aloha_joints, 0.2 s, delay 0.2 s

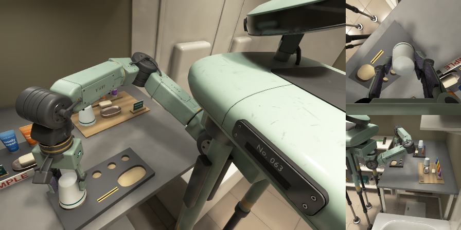R joints -26 110 -78 109 -67 94 -18, 264 443 932, 0 0 -100, 39 92 0, 54. Torso joints 589. Base. Camera -92 371 1408, 70 -41 -58, -40 -90 14
[-0.462, 1.912, -1.355, 1.903, -1.177, 1.648, -0.318, 0.45, 0.589, 0.000, 0.000, 0.000]

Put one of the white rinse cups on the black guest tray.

[-0.462, 1.902, -1.369, 1.908, -1.191, 1.637, -0.321, 0.41, 0.589, 0.000, 0.000, 0.000]
